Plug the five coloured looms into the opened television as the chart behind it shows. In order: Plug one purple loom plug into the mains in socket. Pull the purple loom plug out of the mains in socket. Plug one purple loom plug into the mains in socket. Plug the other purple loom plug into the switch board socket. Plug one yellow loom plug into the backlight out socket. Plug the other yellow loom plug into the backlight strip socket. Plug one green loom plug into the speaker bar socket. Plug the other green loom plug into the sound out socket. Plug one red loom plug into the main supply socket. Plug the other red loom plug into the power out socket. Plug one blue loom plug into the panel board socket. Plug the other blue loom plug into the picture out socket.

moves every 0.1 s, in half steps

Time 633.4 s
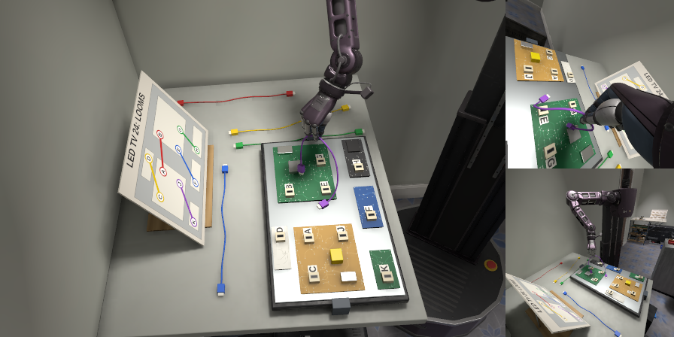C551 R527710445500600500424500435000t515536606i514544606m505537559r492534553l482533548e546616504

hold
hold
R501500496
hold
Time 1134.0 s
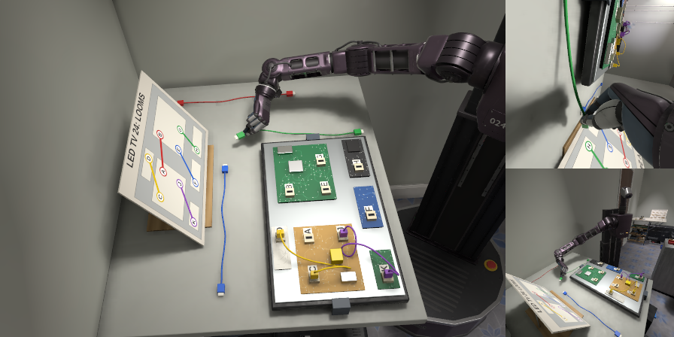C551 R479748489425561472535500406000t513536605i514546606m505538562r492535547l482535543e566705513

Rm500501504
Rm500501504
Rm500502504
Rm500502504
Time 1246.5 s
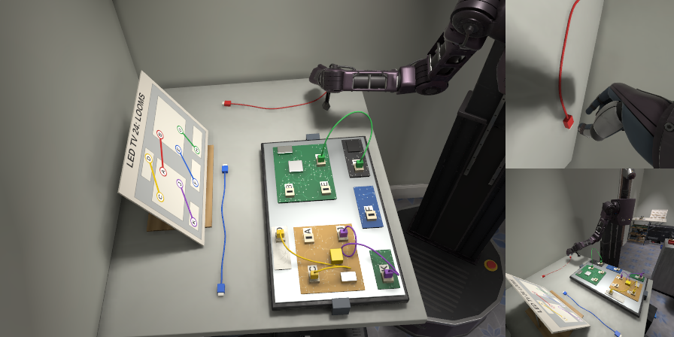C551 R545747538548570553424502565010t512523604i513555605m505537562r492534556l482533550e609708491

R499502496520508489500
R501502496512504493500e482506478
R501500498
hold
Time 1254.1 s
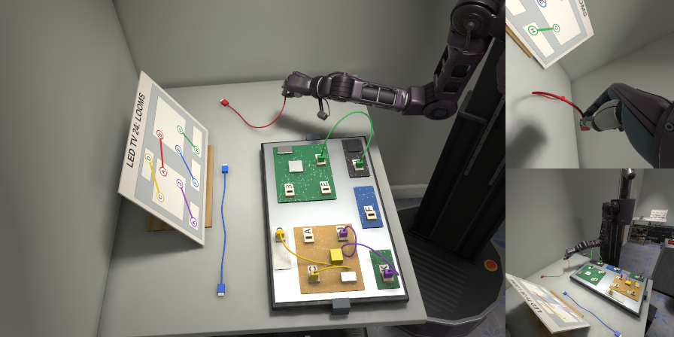C551 R510730507464580548415450519000t513533605i514545606m505538553r492536547l482535543e613712475

R487484440473474506500
R488486442472474502500
R490486445471474500500e498484556
R488488448470476497500e490482560
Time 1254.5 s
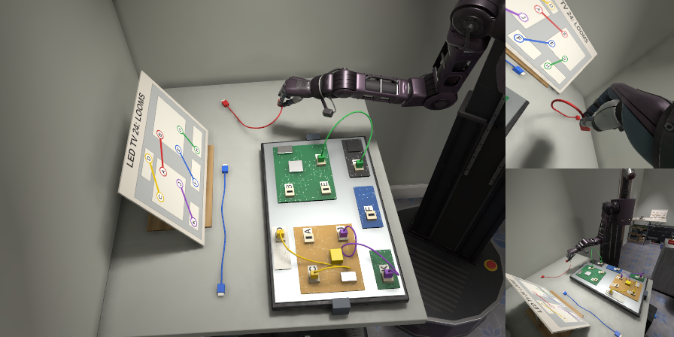C551 R507727494455586524414451513000t513533605i514545606m505538553r492536547l482535543e614710483

R488488450468476495500e485482556
R487488452469476493500e480480552
R489488453471476491500e476478553
R489490453471476491500
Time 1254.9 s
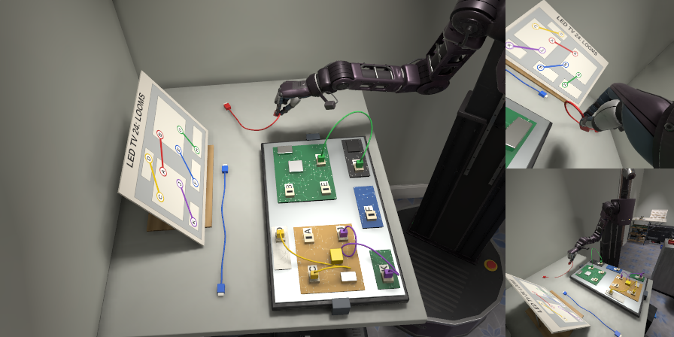C551 R505725484458591497410458508000t513533605i514545606m505538553r492536547l482535543e610706494

R489490453470476489500
R489490453471476487500
R491492453471478485500
R494494452473478486500
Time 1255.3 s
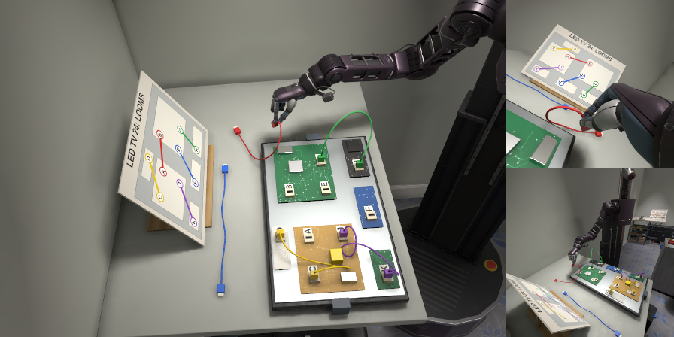C551 R503723474469591472405468501000t513533605i514545606m505538553r492536547l482535543e603701503

R495496446474478484500
R499498441474480482500
R503502436475482478500
R506504426476484476500
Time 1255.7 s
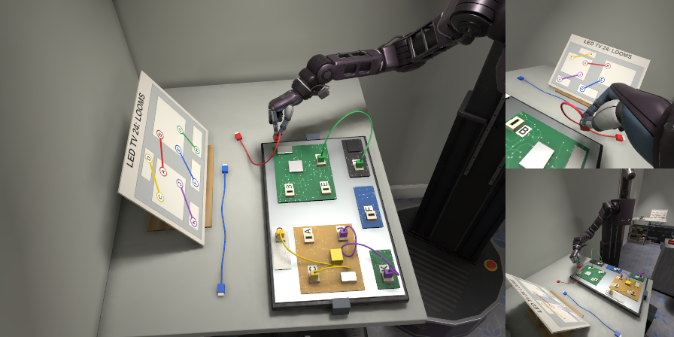C551 R503723461486587452402480492000t513533605i514545606m505538553r492536547l482535543e595697506

R507508421478488475500
R508510417485494474500
R511512416489498474500
R512514420492502477500
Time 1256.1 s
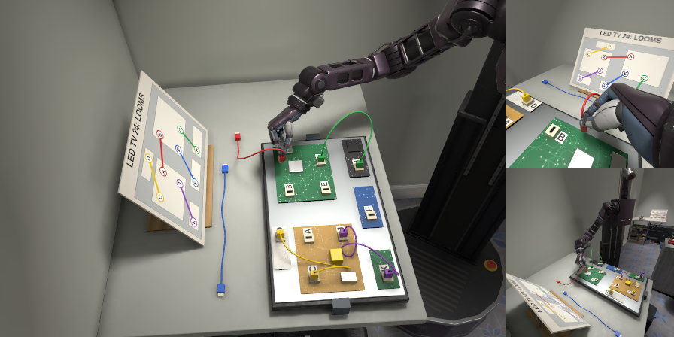C551 R505725445505581442401497488000t513533605i514545606m505538553r492536547l482535543e588699500

R512516426495504482500
R510518440498504487500
R508516454500504492500
R506514466
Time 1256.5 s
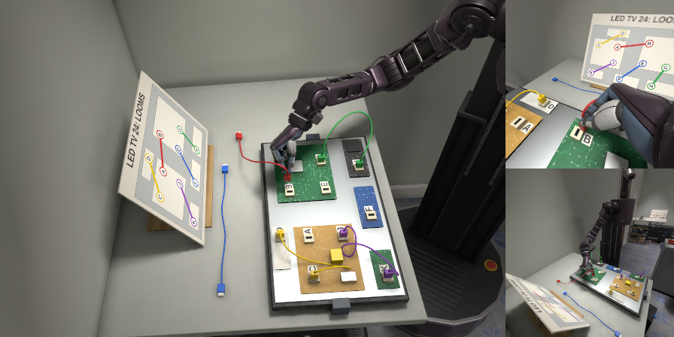C551 R507729432511579440401507491000t513533605i514545606m505538553r492536547l482535543e585703492

R505512476
R505508485
R502504492
R503502497
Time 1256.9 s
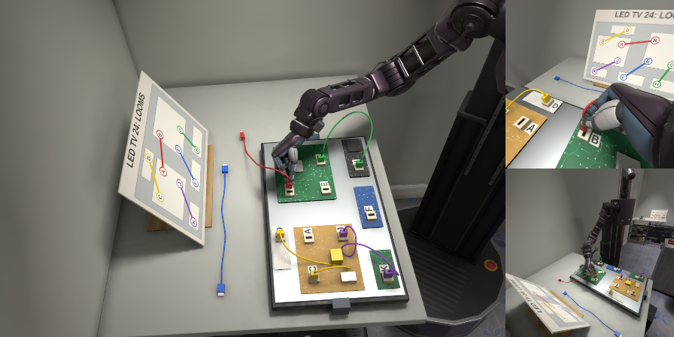C551 R508731429511579440401508491000t513533605i514545606m505538553r492536547l482535543e585704490

hold
hold
hold
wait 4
R500500500
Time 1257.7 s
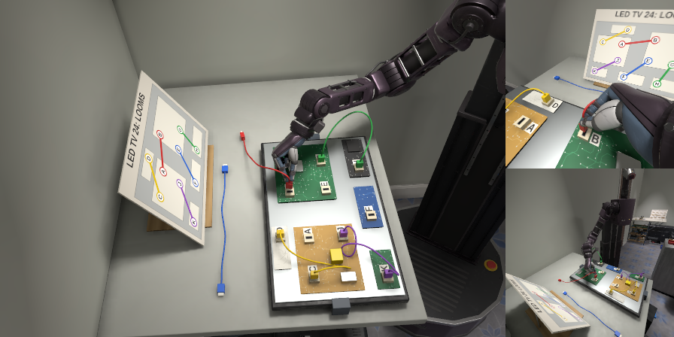C551 R508731429511579440401508491000t513533605i514545606m505538553r492536547l482535543e585704490

hold
hold
hold
R502502499498492499500
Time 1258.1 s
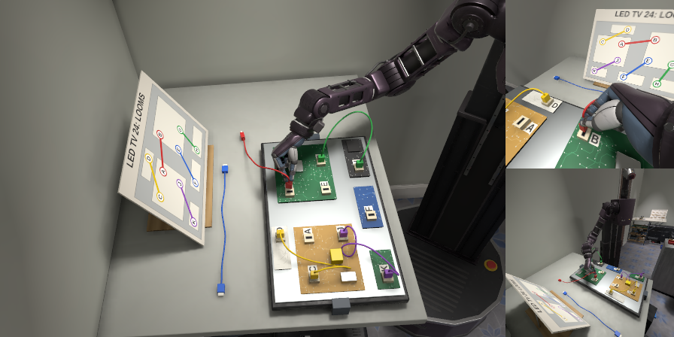C551 R508731429512579440401508491000t513533605i514545606m505538553r492536547l482535543e585704490

R501504498498482501500
R500508500498476501500
R500510500498474501500
R500508500495474503500
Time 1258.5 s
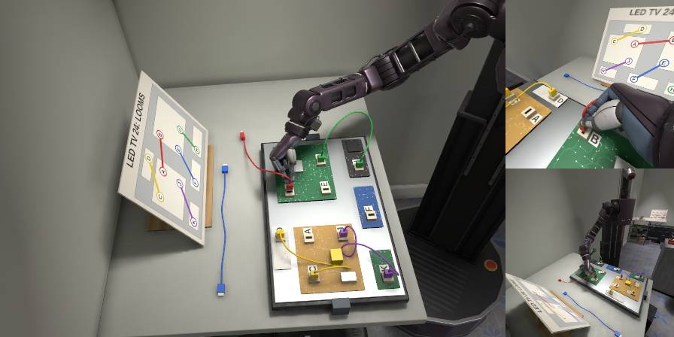C551 R508733429521578441404507474000t513533605i514545606m505538553r492536547l482535543e581701493

R501506498495478503500
R501504498498486501500
hold
hold
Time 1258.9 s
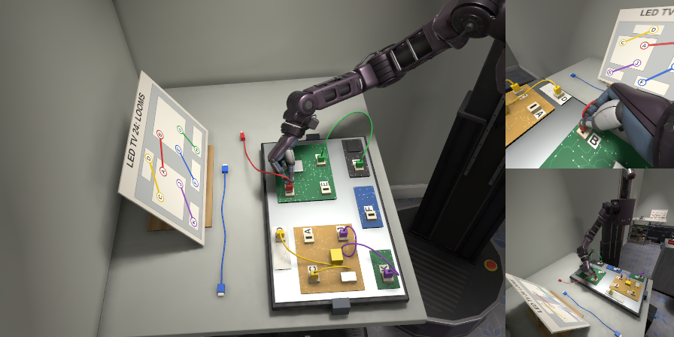C551 R508734429525577442406505466000t513533605i514545606m505538553r492536547l482535543e578699494

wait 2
R502500499500506500500
R505502497500510500500
R505502497502508501500
R502502499502504501500
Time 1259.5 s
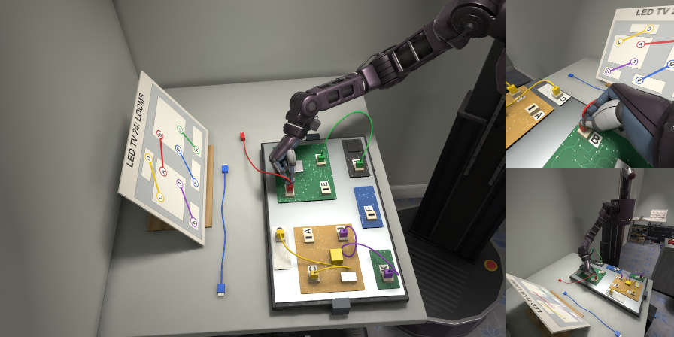C551 R508734429523577441405505470000t513533605i514545606m505538553r492536547l482535543e580700493

R502504499
R502506499
R502506499
R501506498
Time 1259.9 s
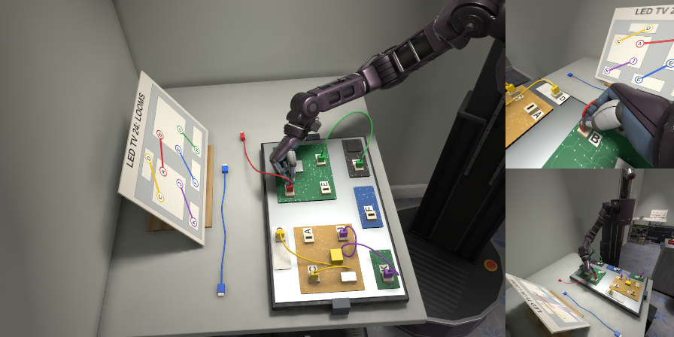C551 R508735429522577441404505471000t513533605i514545606m505538553r492536547l482535543e580700493

hold
hold
hold
hold
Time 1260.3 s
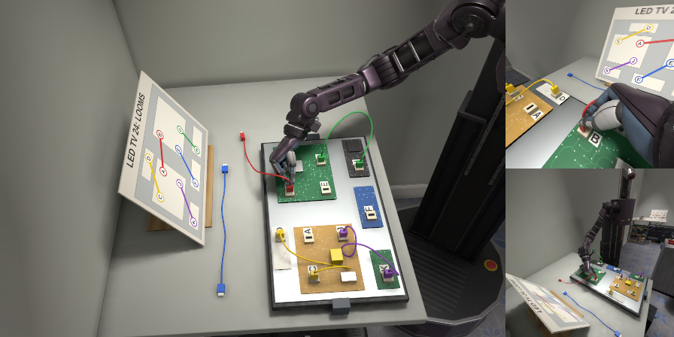C551 R508735429522577441404505471000t513533605i514545606m505538553r492536547l482535543e580700493

hold
R502502499510500501500
R501502496520500504500
R501502496524500503500
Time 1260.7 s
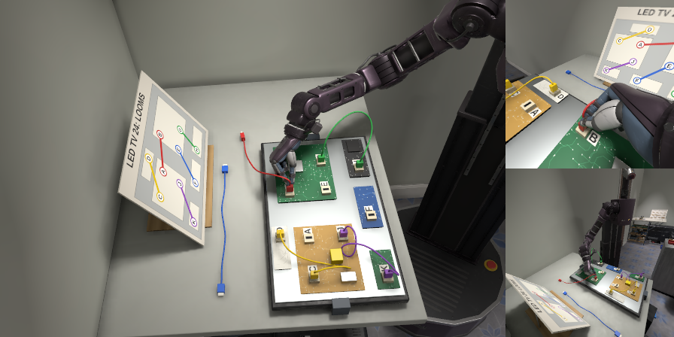C551 R508735429521582447404506471000t513533605i514545606m505538553r492536547l482535543e579700493

R501502496526500504500
R501502496525502506500
R501504496525502506500
R502504494526500504500
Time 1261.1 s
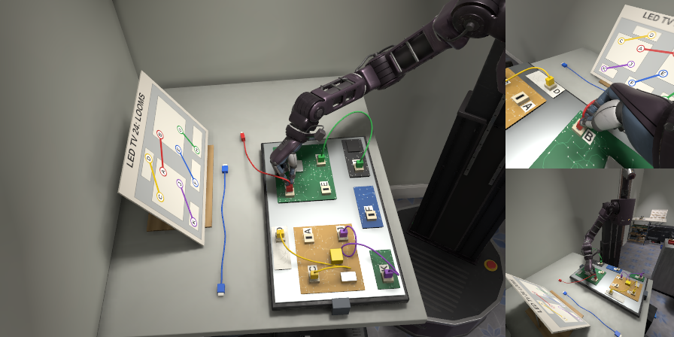C551 R508735429517591462404507474000t513533605i514545606m505538553r492536547l482535543e577699492

R501504496524500503500
R501504496516500503500
hold
hold
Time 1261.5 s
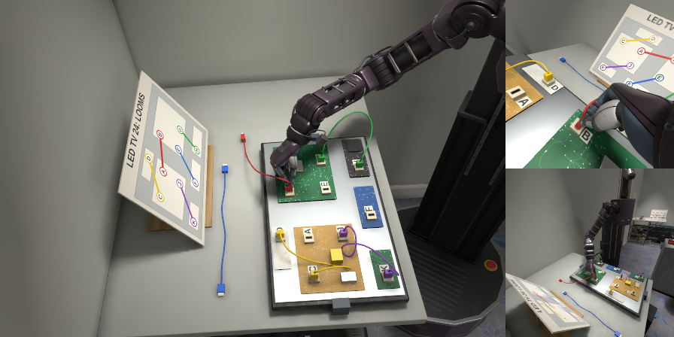C551 R508735429516594470404508474000t513533605i514545606m505538553r492536547l482535543e575699491

hold
hold
hold
R503504497
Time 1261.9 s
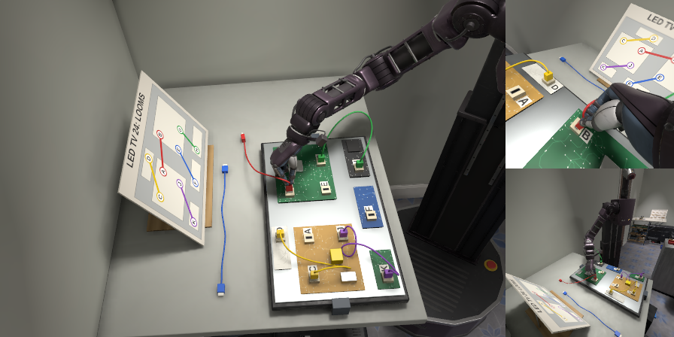C551 R508735429516594470404508474000t513533605i514545606m505538553r492536547l482535543e575699491

R504506495
R506506493
R506506493
hold
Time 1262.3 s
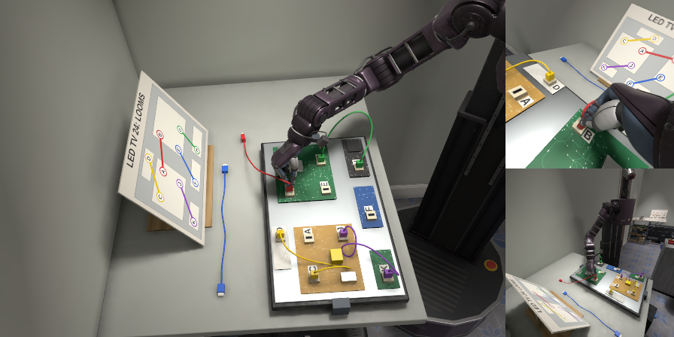C551 R509735428516594470404508474000t513533605i514545606m505538553r492536547l482535543e576699490

R504506495
hold
hold
hold
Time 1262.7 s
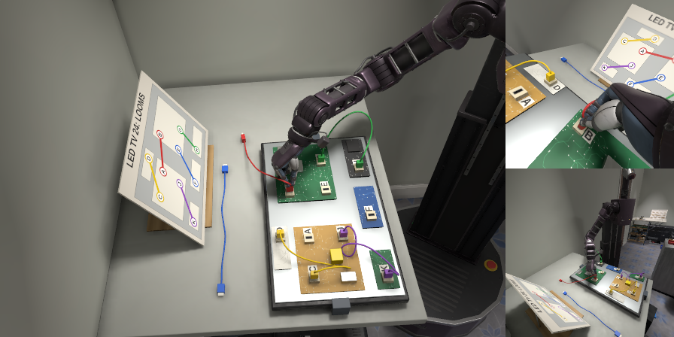C551 R509735428516594470404508474000t513533605i514545606m505538553r492536547l482535543e576699490

hold
hold
R502506501495500496500
R501506502489500495500
R501506502485502495500
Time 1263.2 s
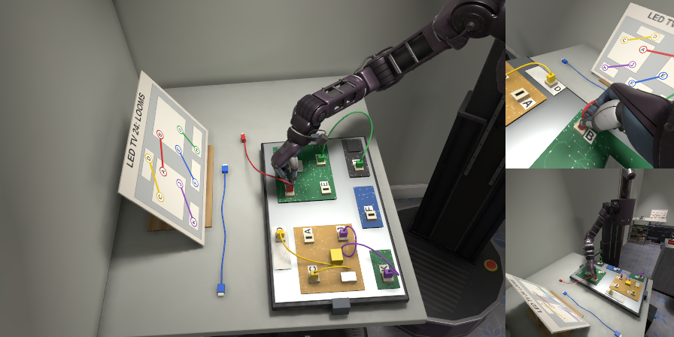C551 R509735428517592465404508474000t513533605i514545606m505538553r492536547l482535543e576699491

R501504504485502495500
R499504504485502495500
R499504504487502496500
R500504500492500498500
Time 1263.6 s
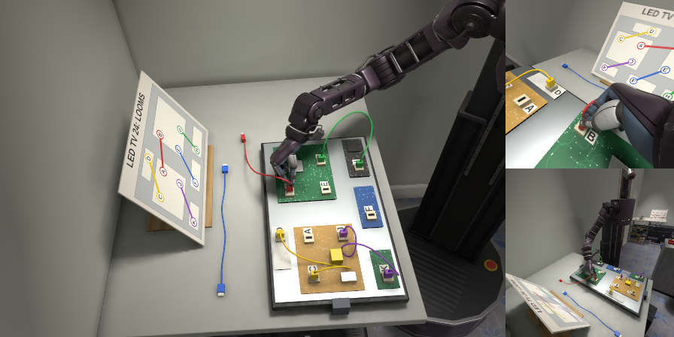C551 R508735428519588456404508474000t513533605i514545606m505538553r492536547l482535543e578700492

hold
hold
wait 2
R502504499501506502500
R505504497505512504500
